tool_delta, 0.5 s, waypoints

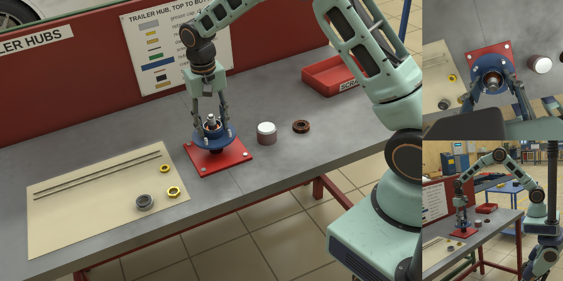R -84 667 901, -1 100 1, 93 0 37, 58. Base. Camera 1619, -8 62 78, 99 13 0

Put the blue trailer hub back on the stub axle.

R500501505500500500516 B500500500
